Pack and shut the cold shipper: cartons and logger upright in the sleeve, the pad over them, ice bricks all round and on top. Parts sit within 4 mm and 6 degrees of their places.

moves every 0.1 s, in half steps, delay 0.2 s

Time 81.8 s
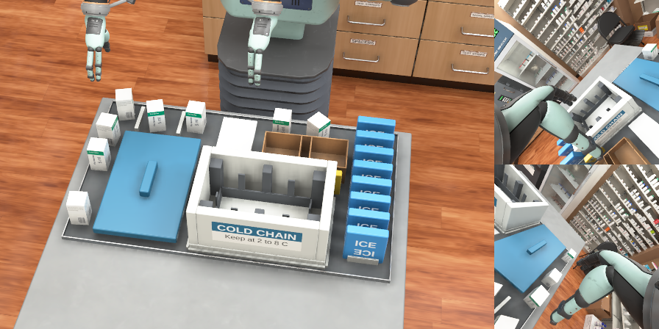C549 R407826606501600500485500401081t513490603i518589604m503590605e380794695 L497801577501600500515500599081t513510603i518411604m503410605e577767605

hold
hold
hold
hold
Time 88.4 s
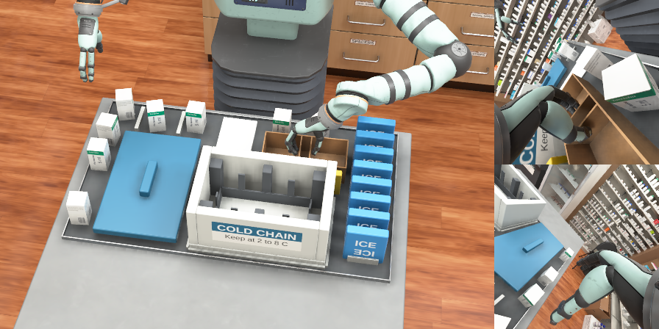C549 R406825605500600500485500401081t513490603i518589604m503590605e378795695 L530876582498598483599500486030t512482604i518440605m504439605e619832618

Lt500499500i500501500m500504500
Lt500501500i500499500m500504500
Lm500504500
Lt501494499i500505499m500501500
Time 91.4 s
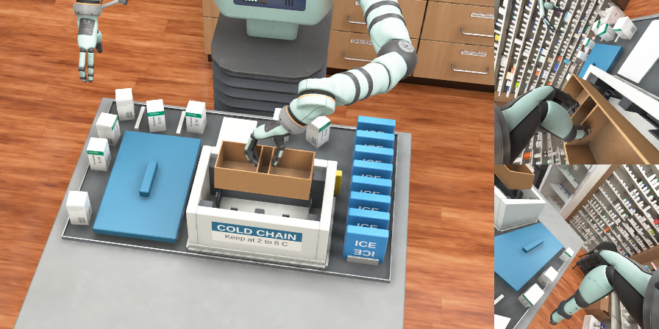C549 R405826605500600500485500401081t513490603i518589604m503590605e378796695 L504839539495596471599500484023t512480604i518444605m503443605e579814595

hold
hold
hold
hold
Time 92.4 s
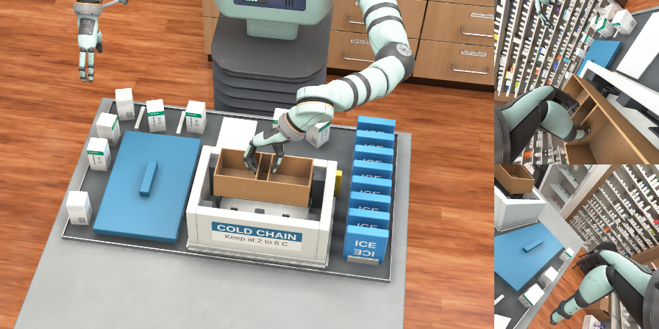C549 R406825605500600500485500401081t513490603i518589604m503590605e378796695 L504841538495595470599500484023t512480604i518444605m503443605e579814595

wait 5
L503500503
L504506504
L504516502
L501522499
L501522499
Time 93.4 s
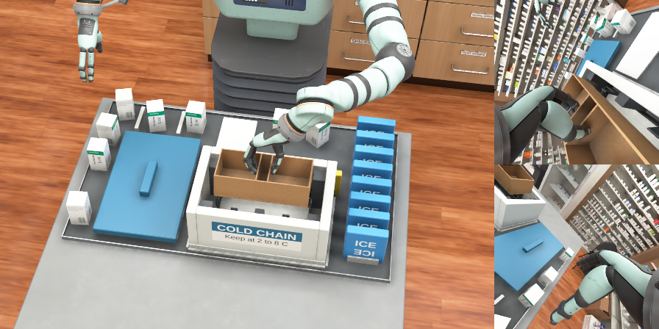C549 R406825605500600500485500401081t513490603i518589604m503590605e378796695 L504842538495595470599500484023t512480604i518444605m503443605e579816596

L501518501
L503510506
L502502509
L502498509
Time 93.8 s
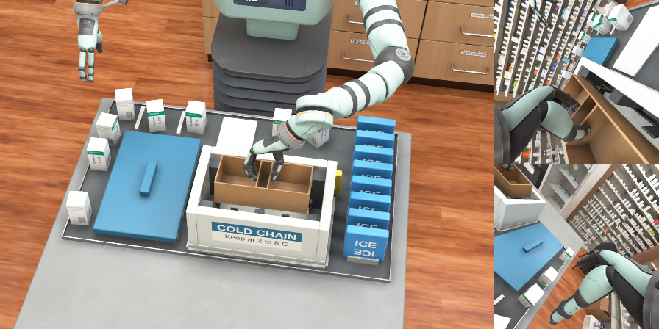C549 R406825605500600500485500401081t513490603i518589604m503590605e378796695 L504847538495595470599500484023t512480604i518444605m503443605e579818596

L504498507503500500500
L504502502507500499500
L502508496513500499500
L500512492517500498500
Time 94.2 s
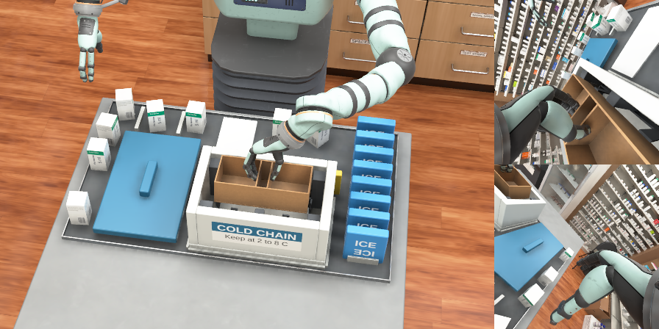C549 R406825605500600500485500401081t513490603i518589604m503590605e378796695 L504848539495596471599500484023t512480604i518444605m503444605e580819596

L500512492517500498500
L500506497511500498500
hold
L503496503
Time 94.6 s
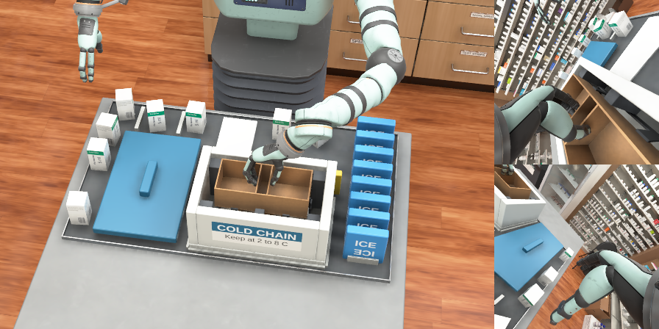C549 R406826605500600500485500401081t513490603i518589604m503590605e378796695 L504851537496599483599501484023t512480604i518444605m503444605e572818595

hold
hold
hold
L503500500503500500500
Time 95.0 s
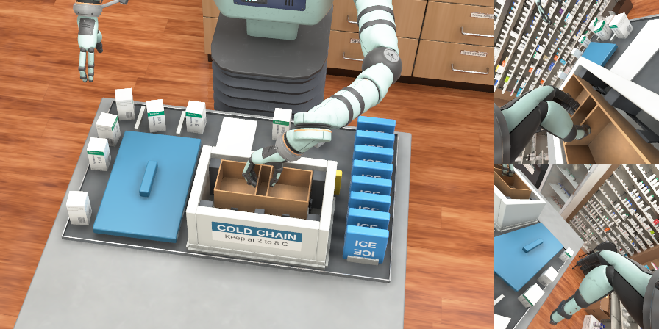C549 R406825605500600500485500401081t513490603i518589604m503590605e378796695 L504851537497599484599500484023t512480604i518444605m503444605e572817595

L503504500506500497500
L501510501504500499500
L503520503
L503534503
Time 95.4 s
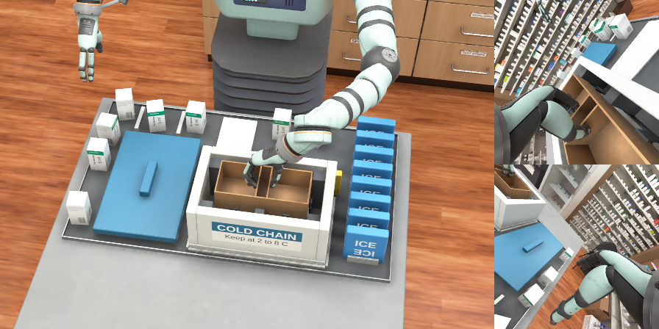C549 R406825605500600500485500401081t513490603i518589604m503590605e378796695 L504852537498599487599500484023t512480604i518444605m503444605e570818595

L503542503
L503538503
L503532503
L501534501
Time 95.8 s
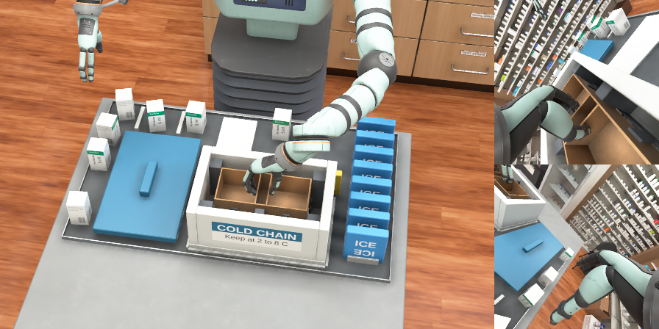C549 R406825605500600500485500401081t513490603i518589604m503590605e378796695 L504861537498599487599500485023t512480604i518444605m503444605e570822596

L503538500
L503530500
L501516501
L503506503
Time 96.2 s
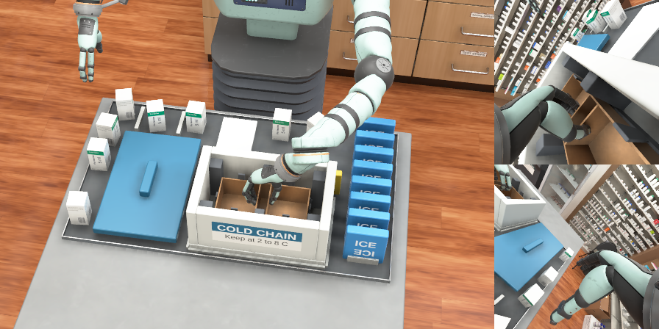C549 R406825605500600500485500401081t513490603i518589604m503590605e378796695 L504869537498599487599500484023t512480604i518444605m503444605e568826597

hold
hold
hold
hold
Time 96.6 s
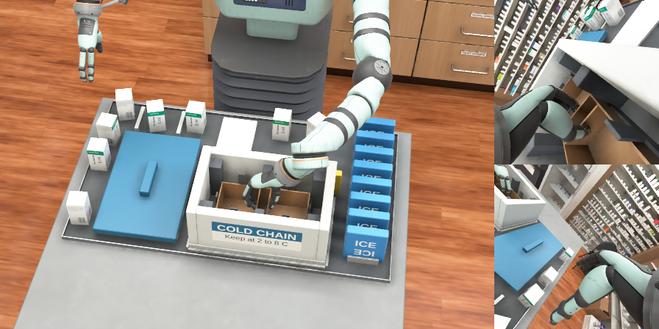C549 R406825605500600500485500401081t513490603i518589604m503590605e378796695 L504871537498599487599500485024t512480604i518444605m503443605e568827597

Lt501492498i500506498m500502499
Lt500499500i500501500m500501500
Lt500501500i500499500m500499500
Lt500501500i500498500m500498500
L504498502t500502500i500498500m500497500
Lt500503500i500497500m500497500
Li500497500
Lt500501500i500497500m500498500
Lt501500500
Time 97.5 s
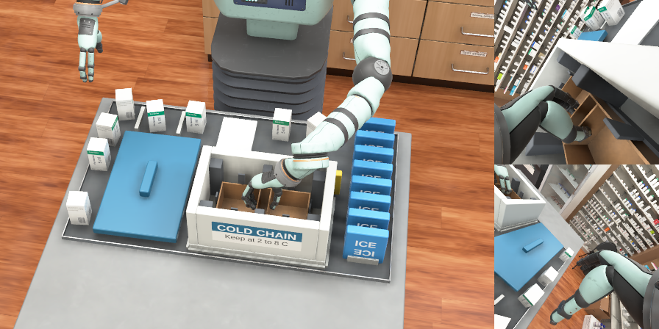C549 R406825605500600500485500401081t513490603i518589604m503590605e378796695 L504871537498599487599500485031t512484604i518440605m503440605e568827597

hold
Li500499500m500499500
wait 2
L503478503t500505500i500495500m500494500
L503458503t500511500i500489500m500489500
L504442504t500516500i500484500m500484500
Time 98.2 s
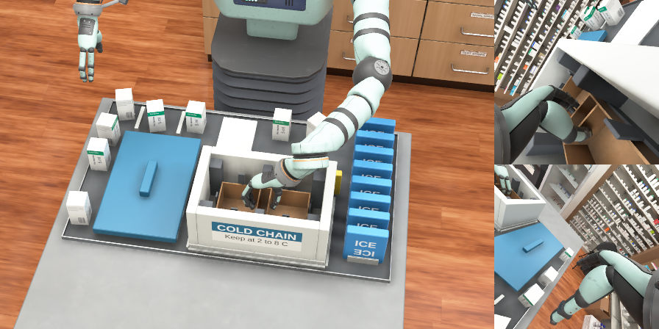C549 R406825605500600500485500401081t513490603i518589604m503590605e378796695 L504870537498599487599500485034t512484604i518437605m503438605e568826597

L511432509t500518500i500482500m500483500
L526424517t500518498i500486499m500483500
L542424529500498500500t500512498i500490498e564468499
L560440540499498501500
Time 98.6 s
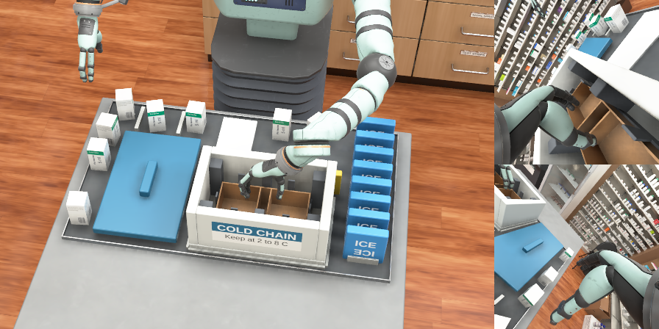C549 R406826605501600500485500401081t513490603i518589604m503590605e378796695 L506858538498599487599500485070t512501605i518418606m503419605e574821596

L575458548499498501500i500497499
L582470552499498501500
L584478554500498500500i500499500
L582482555500498500500
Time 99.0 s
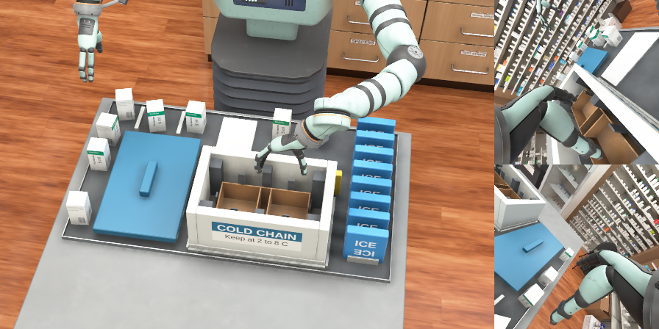C549 R406825605501600500485500401081t513490603i518589604m503590605e378796695 L517847545498599485599500486081t512510603i518412604m503411605e589818598

L579488555500498500500
L568508546
L553530535500500500500
L532538520
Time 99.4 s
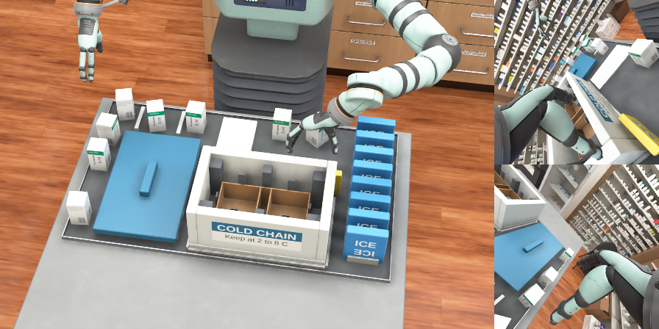C549 R406825605501600500485500401081t513490603i518589604m503590605e378796695 L536843558498598483599500488081t512510603i518411604m503411605e613817609

L514534509
L504520504
hold
hold
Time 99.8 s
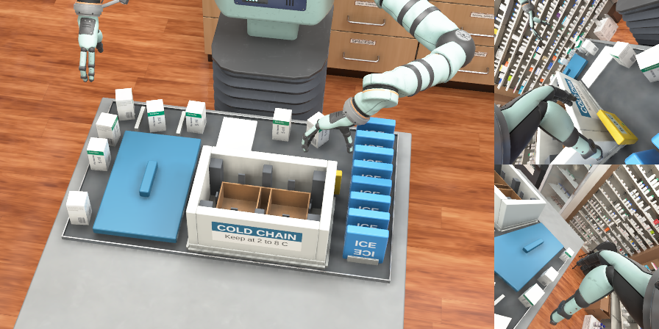C549 R406825605500600500485500401081t513490603i518589604m503590605e378796695 L542851561498598483599500488081t512510603i518411604m503411605e617820613

L501496501
hold
hold
hold
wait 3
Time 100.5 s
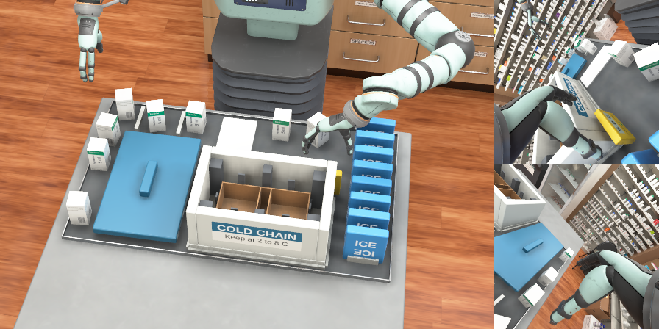C549 R406825605500600500485500401081t513490603i518589604m503590605e378796695 L542852561498599483599500488081t512510603i518411604m503411605e617821613

hold
hold
L500498503
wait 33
L501514501
L500530500499498501500
L501536501
L501536501
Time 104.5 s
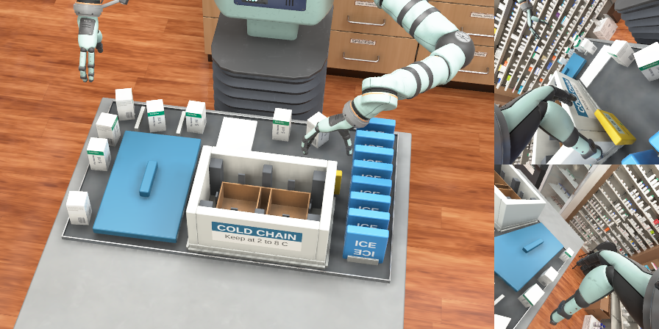C549 R406825605500600500485500401081t513490603i518589604m503590605e378796695 L541854561498599483599500488081t512510603i518411604m503411605e617823613

L501536501
L501536501
L501536501
L500534503
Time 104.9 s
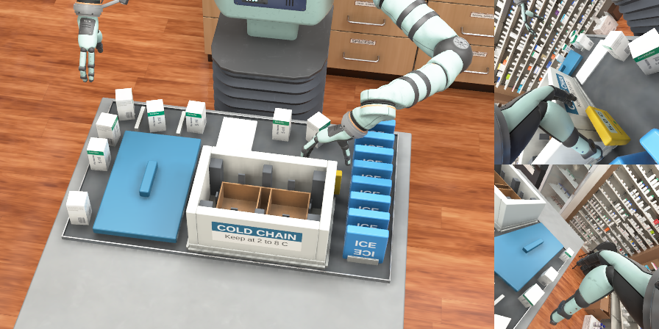C549 R406825605500600500485500401081t513490603i518589604m503590605e378796695 L541863561498598483599501489081t512510603i518411604m503411605e617828614

L503532503
L503526503
L501514501
L500504503
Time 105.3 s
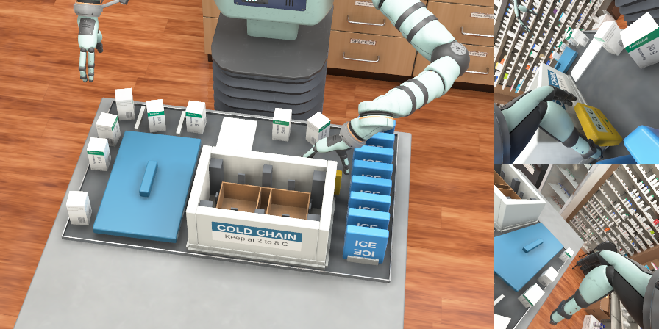C549 R406825605500600500485500401081t513490603i518589604m503590605e378796695 L542871561497598483599501489081t512510603i518411604m503411605e616832615

L500498503
hold
hold
hold
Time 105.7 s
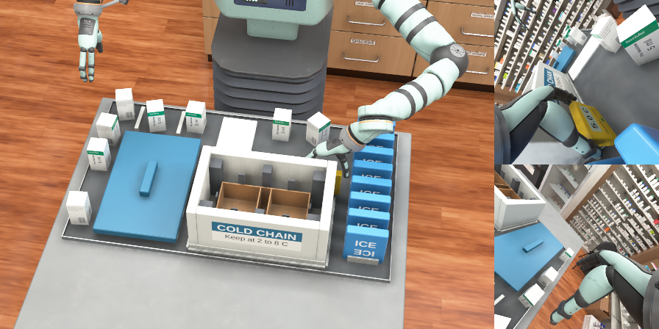C549 R406825605500600500485500401081t513490603i518589604m503590605e378796695 L541872561498598482599501489081t512510603i518411604m503411605e616832615

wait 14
Lt500490502i500507501m500504500
Lt500489502i500509501m500505500
Li500508501m500505500
Lt500498500i500501500m500505500
Lm500501500
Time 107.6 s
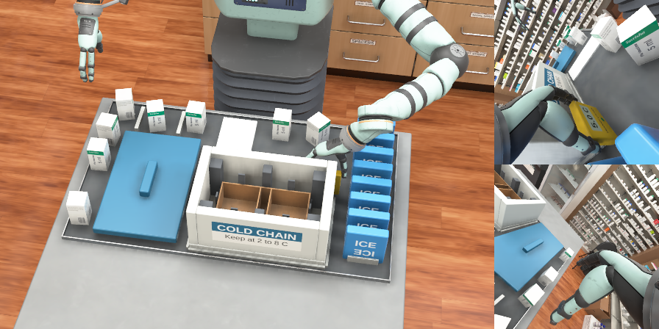C549 R406825605500600500485500401081t513490603i518589604m503590605e378796695 L541872561498598482599501489076t512505604i518416605m503416605e616832615

Lt500492501i500507501m500501500
Lt500486502i499510502m500503501
Lt501482502i499513502m500505501
hold
L501498501
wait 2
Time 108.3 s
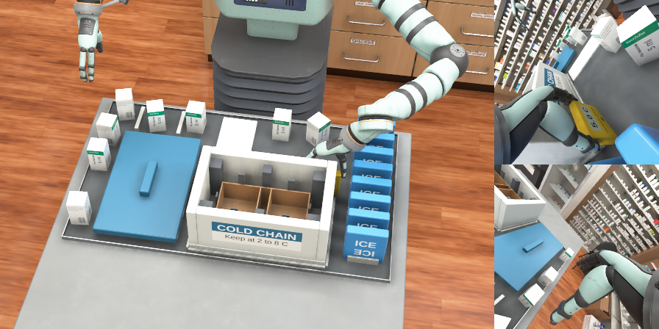C549 R406825605500600500485500401081t513490603i518589604m503590605e378796695 L541872561498598482599501489074t512503604i518417605m503416606e616832615

L501474501
L501448501
L501422501
L500406503500502500500
L491412514500508500500
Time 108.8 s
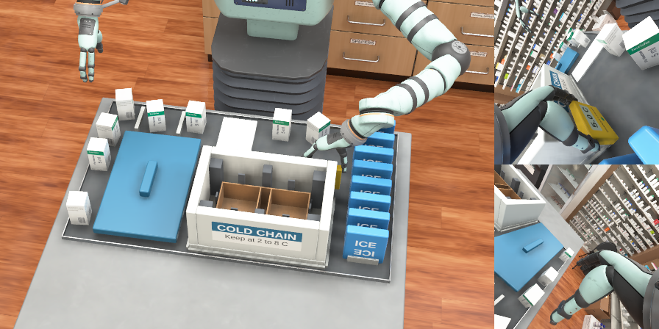C549 R406825605500600500485500401081t513490603i518589604m503590605e378796695 L542862561498598482599500489074t513503604i518417605m503416606e617827614

L480432523500514500500
L466474534500524500500
L454512541501532501500
L451530547501536501500
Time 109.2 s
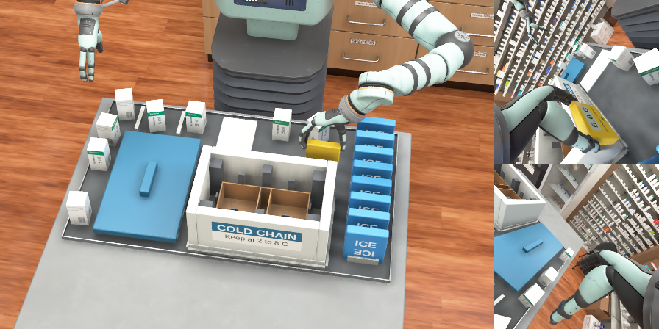C549 R406825605500600500485500401081t513490603i518589604m503590605e378796695 L538849564497598482598500481074t513503604i518417605m503416606e616820612

L449534548500536500500t500484501
L451534550500536500500
L452532548500536500500
L452536546500534500500
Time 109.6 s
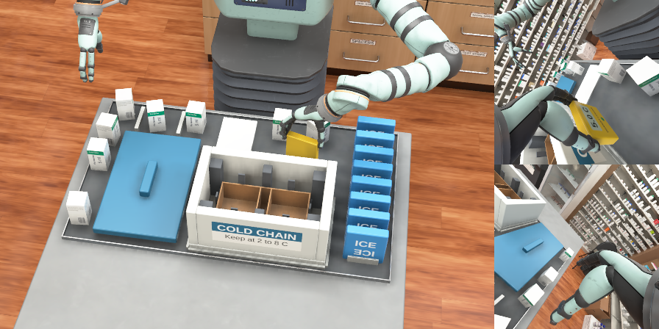C549 R406825605500600500485500401081t513490603i518589604m503590605e378796695 L525857575491598484588500452074t512503604i518417605m503416606e608826608

L457538542500530500500
L474538528500520500500
L489534512501510501500
L498520507
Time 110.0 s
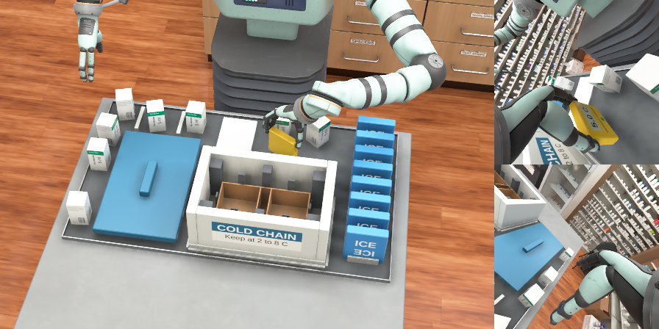C549 R406826605500600500485500401081t513490603i518589604m503590605e378796695 L516866584489598487576500435074t512503604i518417605m503416606e601832605

hold
hold
hold
hold
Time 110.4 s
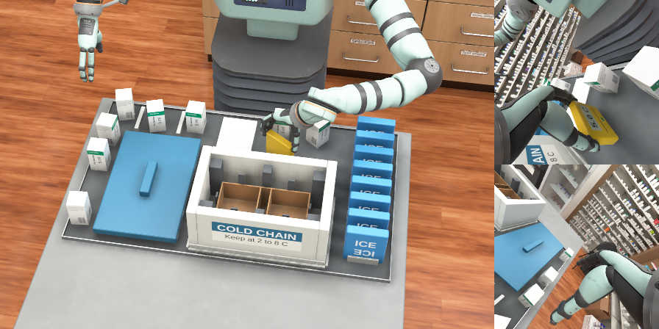C549 R406825605500600500485500401081t513490603i518589604m503590605e378796695 L516869584488598487575501433074t512503604i518417605m503416606e600834606

hold
L503498500
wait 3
L503502500499500499500
L504508499
L503506500497498500500
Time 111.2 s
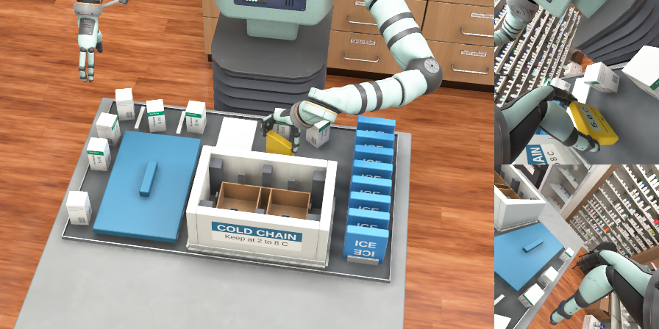C549 R406825605500600500485500401081t513490603i518589604m503590605e378796695 L516869584488598487575500433074t512503604i518417605m503416606e600835606

L503502500
L503504500500500500500
L503506503
L503504503
